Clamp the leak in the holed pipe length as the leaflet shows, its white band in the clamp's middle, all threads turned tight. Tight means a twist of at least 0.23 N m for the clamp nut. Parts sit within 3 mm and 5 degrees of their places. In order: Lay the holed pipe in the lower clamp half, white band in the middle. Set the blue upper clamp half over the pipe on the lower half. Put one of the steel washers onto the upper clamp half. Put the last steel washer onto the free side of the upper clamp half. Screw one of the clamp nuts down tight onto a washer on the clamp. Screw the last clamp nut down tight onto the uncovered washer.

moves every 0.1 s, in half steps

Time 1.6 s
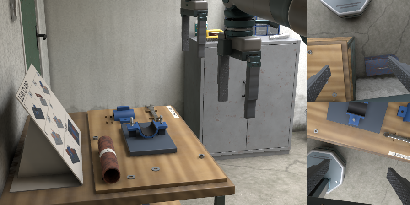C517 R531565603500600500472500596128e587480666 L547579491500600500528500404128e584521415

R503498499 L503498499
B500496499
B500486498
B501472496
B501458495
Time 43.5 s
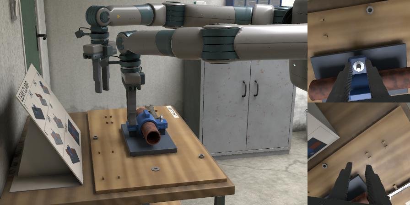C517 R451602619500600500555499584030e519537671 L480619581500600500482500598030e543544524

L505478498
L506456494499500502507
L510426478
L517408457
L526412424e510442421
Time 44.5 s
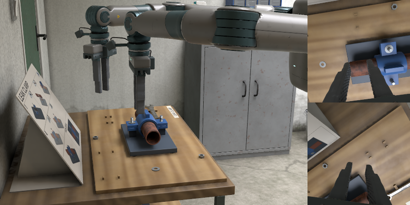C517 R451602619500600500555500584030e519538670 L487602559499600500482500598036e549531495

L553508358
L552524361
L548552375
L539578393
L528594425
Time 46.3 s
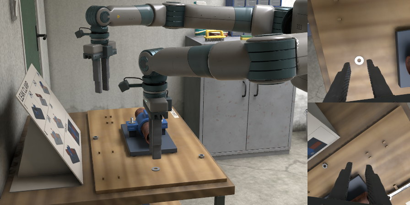C517 R451602619500600500555500584030e519538671 L499624526500600500482500598036e561543468

hold
hold
hold
L504516501
L504534501
L506552502
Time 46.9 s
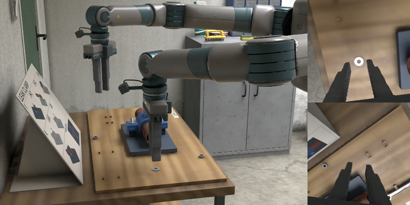C517 R451602619500600500555500584030e519538671 L499627526500600500482500598036e561544468

L506558502
L504552501
L503540499
L503524499
hold
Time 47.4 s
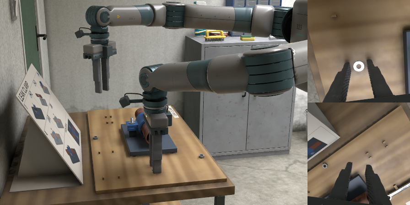C517 R451602619500600500555500584030e519538671 L499635526500600500482500598036e560550469

hold
L502500501500500500464
hold
hold
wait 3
L503478499
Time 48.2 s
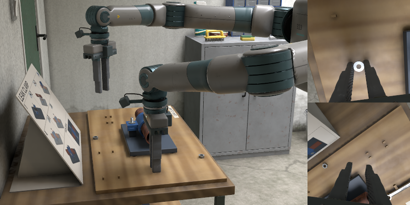C517 R451602619500600500555500584030e519538671 L499635526500600500482500598023e560550469

L502452501
L502414501e499448496
L502384505
L505366521
L506362542
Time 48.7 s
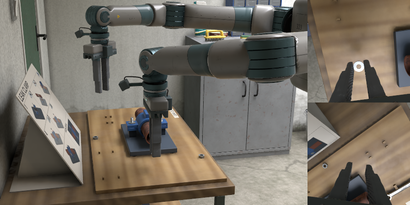C517 R451602619500600500555500584030e519537671 L499621527500600500482500598023e561541468

L509380577
L511406608
L515440634
L516466649
L516484656
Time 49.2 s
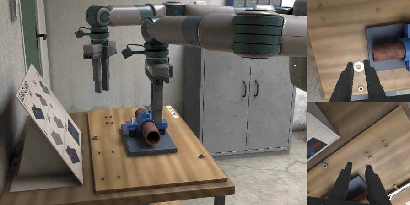C517 R451602619500600500555500584030e519538671 L501604546500600500482500598023e555532480

L518494656
L518502656
L519510653502500501500
L516524637
L514538613
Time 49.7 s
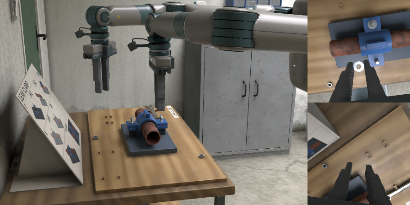C517 R451602619500600500555500584030e519537671 L503605575500600499482501598023e547532502

L510548575
L506548542
L504534518
L502518505
hold
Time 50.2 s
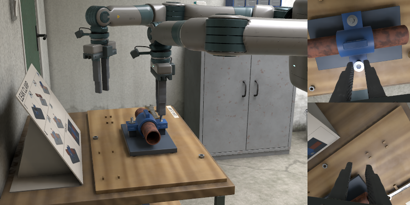C517 R451602619500600500555500584030e519537670 L504613585500600500482500598023e545537510

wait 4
L503498497
hold
hold
hold
L503506499
L503514499
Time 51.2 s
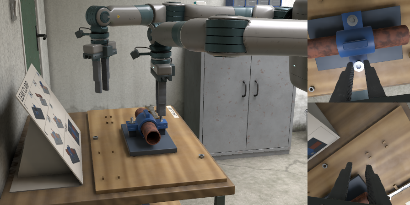C517 R451602619500600500555500584030e519537670 L504613585500600500482500598023e545537510

L503522499
L503526499
L503526499
L503522499
hold
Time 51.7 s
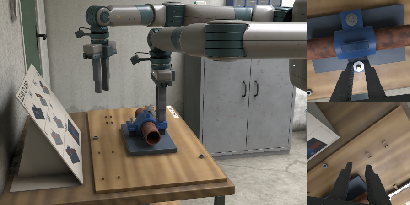C517 R451602619500600500555500584030e519537670 L504618585500600500482500598023e544540510

hold
L503502497
hold
hold
L503498499
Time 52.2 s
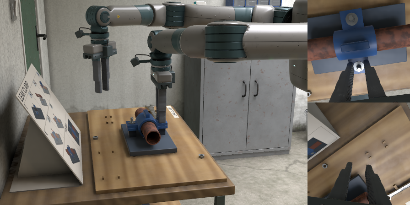C517 R451602619500600500555500584030e519537670 L504619585500600500482500598023e544541510

L503498499500500500510
L503498499500500500506
hold
hold
R504498495 L503494499
R501506479 L504476499
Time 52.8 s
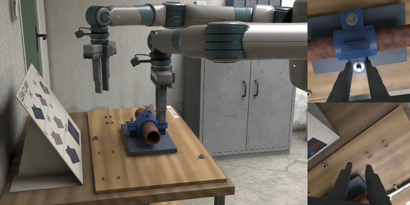C517 R451602619500600500555500584030e519537670 L504619585500600500482500598029e544541510

R498518457 L506454496
R495534424 L517426481500496500500e508450477
R493548398e481524402 L531408460500492500500e514438454
R491560378 L553412432500488500500
R491566372 L572430408500488500500
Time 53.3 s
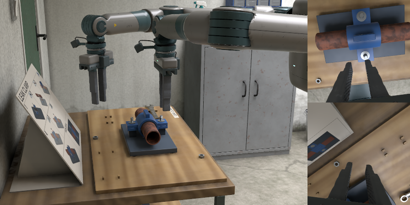C517 R449610603501600500555499584030e516540658 L509606579500600500478500598029e546532505

R491572380 L587456390500486500500
R493570398 L594478380500486500500
R496564427 L598498377501486498500
R499554455 L596518381501486498500
R500536477 L588548391499486497500
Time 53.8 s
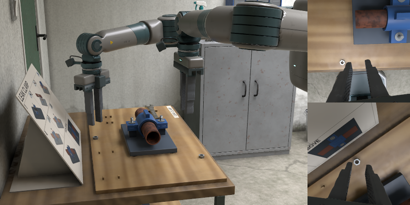C517 R447622587501600501555499584030e515548639 L525603557499600501470499595029e555528480

R501520490 L576576408499486497500
L554596434499486497500
L535600459499488497500
L520590479
L511570491500496500500e502542494
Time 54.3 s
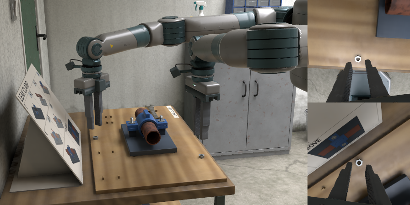C517 R447624586500600501555499584030e515549637 L534620547500600500462500593029e561538468

Re501504490 L506544496
hold
hold
hold
hold
hold
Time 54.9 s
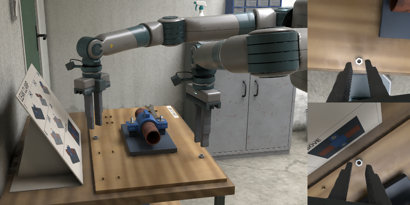C517 R447624586500600500555500584030e515549638 L534624546500600500462500592029e561540467

hold
hold
R503498503
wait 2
R503514503
R504532501
R504548501
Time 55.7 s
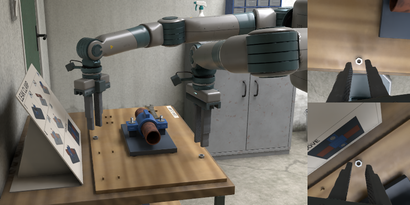C517 R447625587500600500555500584030e515550638 L534624546500600500462500592029e561540467

R504554501
R504548501
R504536501
R504522499
hold
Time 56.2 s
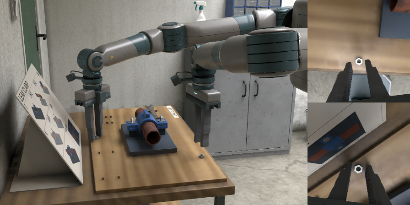C517 R447634587500600500555499584030e516555636 L534624546500600500462500592029e561540467

hold
hold
R502498501499500502470
hold
hold
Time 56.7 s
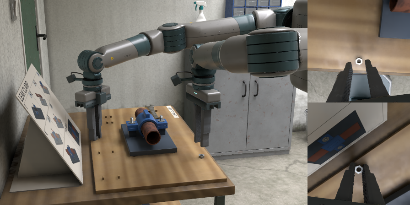C517 R447635587500600500555500584016e516555637 L534624546500600500462500592029e561540467

R504498501500500500500
hold
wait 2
R504476501
R504456501500498500500
R502428501500486500500
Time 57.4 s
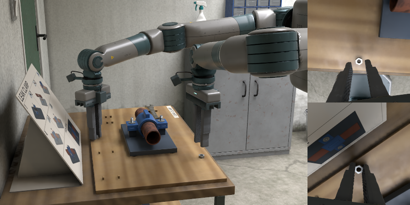C517 R447633587500600500555500584016e516554637 L534624546500600500462500592029e561540467

R504412499500472500500
R509402499500458500500
R515396499500452500500
R527396497500448500500
R540400495500448500500
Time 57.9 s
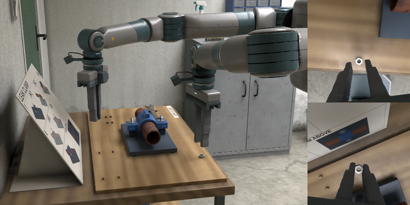C517 R448616586499600500533500594016e515545641 L534624546500600500462500592029e561540467

R560414491501448498500
R578434489501448498500
R594456484499448497500
R603476483499448497500
R606494482499448497500
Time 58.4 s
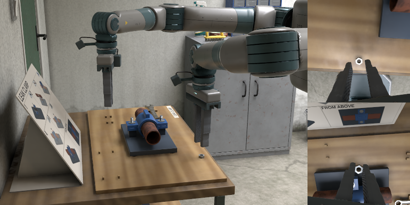C517 R462604584499600500500500600016e515538651 L534624546500600500462500592029e561540467

R604508481501448498500
R593524483501452498500
R575536486501458498500
R549542492499472497500
R529542495498482499500
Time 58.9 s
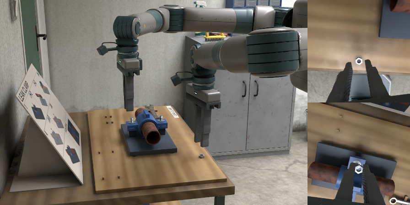C517 R478608581500600500470500595016e516540657 L534624546500600500462500592029e561540467

R516532497
hold
hold
hold
hold
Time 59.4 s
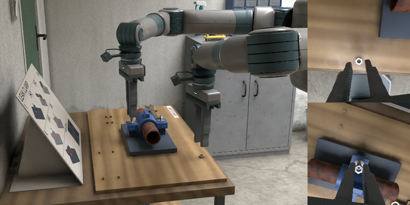C517 R480612580500600500467500594016e516543658 L534624546500600500462500592029e561540467

hold
hold
hold
R500498500
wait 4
R502504501
R502510501
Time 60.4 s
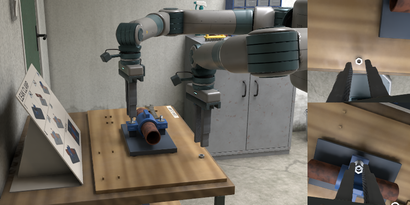C517 R479613580500600500467500594016e516543658 L534624546500600500462500592029e561540467

R502516501
R502520501
R502518501
R502516501
R502510501
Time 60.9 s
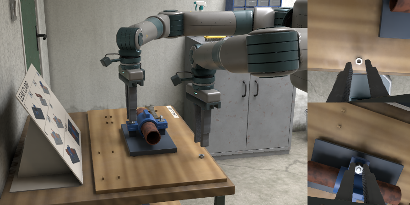C517 R479616580500600500467500594016e516545658 L534624546500600500462500592029e561540467

hold
R502500501
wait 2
R502500501500544500500
R502498501500588500500
R502498501502628501500e499498491
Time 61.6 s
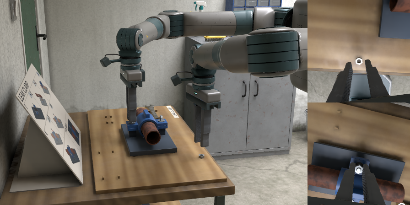C517 R479617580500600500481500598016e516545658 L534624546500600500462500592029e561540467

R502498501502644501500
R502498501502650501500
R502498501500652500500
R502498501500652500500
R502498501502652501500
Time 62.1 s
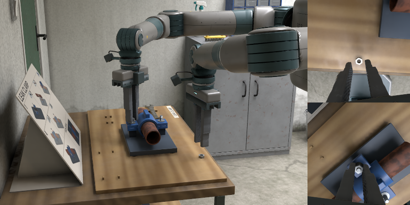C517 R479617580500600500569500572016e516545658 L534624546500600500462500592029e561539467

R502498501502652501500e499498491 Le500504500
R502498501502652501500
R502498501502652501500
R502498501500652500500 L502498501
R502498501500652500500
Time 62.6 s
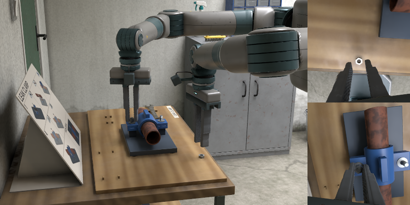C517 R479617580500600500598500482016e516545657 L534624546500600500462500592029e561540467

R502498501500652500500
R502498501502652501500
R502498501502652501500
R502498501502652501500e499500491
R502498501502652501500 Le500508500
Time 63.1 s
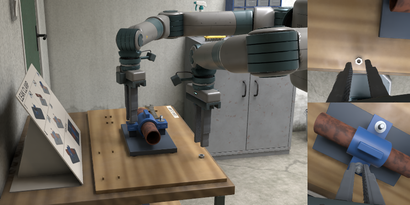C517 R479617580500600500539500408016e516545657 L534624546500600500462500592029e561540467

R502498501502652501500e499498491
R502498501502654501500
R502498501502654501500
R502498501502654501500
R502498501502652501500
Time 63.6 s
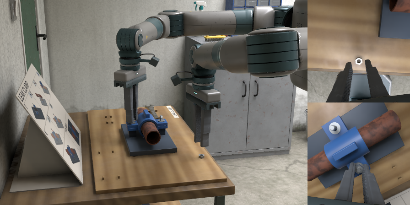C517 R479617580500600500444500417016e516545657 L534624546500600500462500592029e561540467

R502498501502652501500
R502498501502652501500e499498496
R502498501502646501500
R502498501502608501500
R502498501502566501500
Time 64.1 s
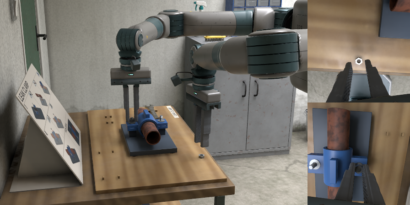C517 R479617580500600500401500490016e516545657 L534624546500600500462500592029e561540467

hold
hold
hold
R502498501500500500500
R502498501500498500510
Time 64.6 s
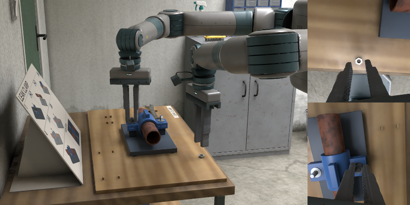C517 R479617580500600500400500510016e516545657 L534624546500600500462500592029e561540467

R502490501500488500504
R506484500500472500500
R504482499500432500500
R502486501500394500500
R502492501500364500500
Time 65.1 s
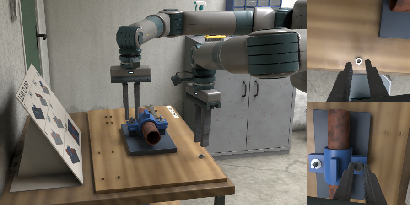C517 R479615580500600500401500483020e516544657 L534624546500600500462500592029e561540467

R502496501500348500500
R502498501500342500500
R502498501500340500500
R503498499498338499500e499498496
R503498499498338499500
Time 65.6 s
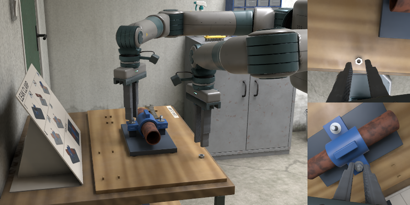C517 R479615580500600500461500408020e516544657 L534624546500600500462500592029e561540467

R503498499498338499500
R502498501500338500500
R502500501500340500500
R502498501500340500500
R504498501500340500500
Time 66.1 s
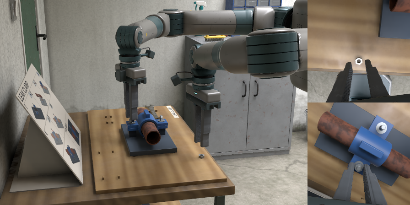C517 R479615580500600500560500420020e516544657 L534624546500600500462500592029e561540467

R504498501498338499500
R502498501498338499500
R502498501498338499500
R502498501500338500500
R503498499500338500500
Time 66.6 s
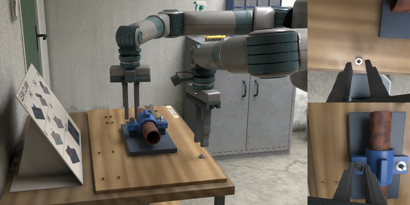C517 R479615581500600500599500513020e516544657 L534624546500600500462500592029e561540467

R503496499500338500500
R503496499498340499500e498496493
R502496501498340499500
R502498501498340499500
R502498501500338500500
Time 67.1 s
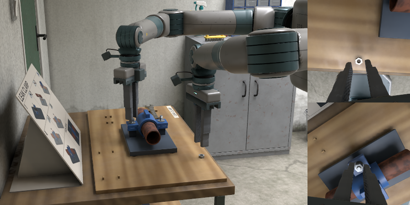C517 R479615580500600500539500592020e516544657 L534624546500600500462500592029e561540467

R502500501500344500500
R502506501500374500500
R502512501500410500500
R502512501500448500500
hold
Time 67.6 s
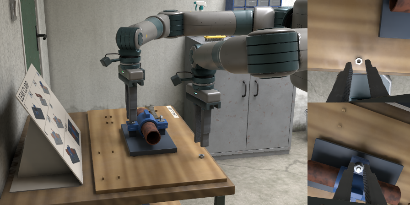C517 R479616580500600500463500593020e516545657 L534624546500600500462500592029e561540467

hold
hold
hold
hold
R503498499500522500480
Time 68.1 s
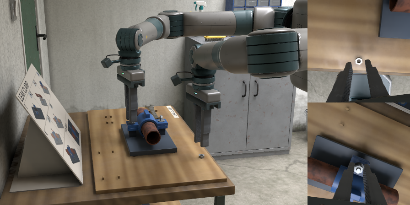C517 R479617580500600500459500591018e516545657 L534624546500600500462500592029e561540467

R503498499499550502500
R502498501499590502500
R502498501500622500500
R502498501500644500500
R502498501500654500500e499500496
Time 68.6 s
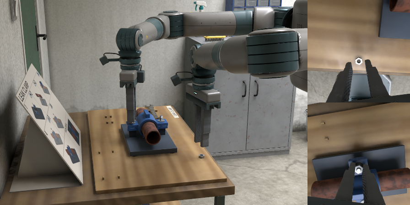C517 R479617580500600500522500598016e516546657 L534624546500600500462500592029e561540467

R502498501500658500500
R502498501500660500500
R502498501502662501500
R502498501502662501500
R503498499502662501500
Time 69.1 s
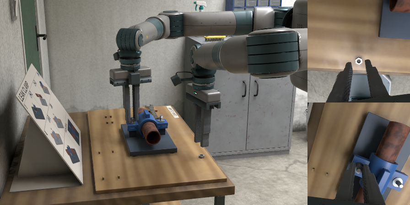C517 R479617581500600500595500530016e516545657 L534624546500600500462500592029e561540467

R503498499500662500500
R503498499500662500500
R503498499500662500500e499496496
R502498501500660500500
R502498501502660501500
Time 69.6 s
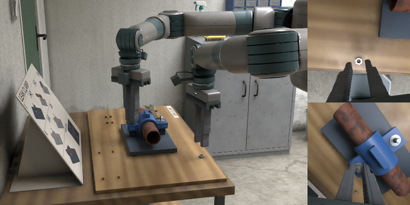C517 R479617580500600500580500440016e516545657 L534624546500600500462500592029e561540467

R502498501502660501500
R502498501502662501500
R502498501502662501500
R500498500502662501500
R500498500502662501500
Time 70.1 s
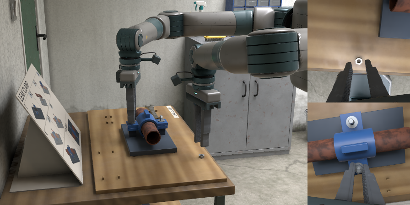C517 R479617580501600500479500402016e516545657 L534624546500600500462500592029e561540467

R502498501502662501500
R502498501502662501500
R502498501502662501500
R502498501502660501500
R502498501502654501500
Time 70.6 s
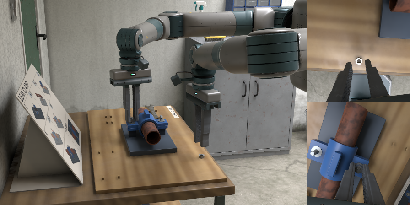C517 R479617580500600500405500470016e516546658 L534624546500600500462500592029e561540467

R502498501502614501500
R502498501500570500500
hold
hold
hold
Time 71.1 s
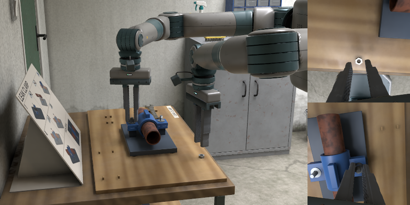C517 R479617580500600500400500510016e516546658 L534624546500600500462500592029e561540467

hold
R502490501500488500510
R502484501500470500504
R506484500501430498500
R504488501500392500500e499490496
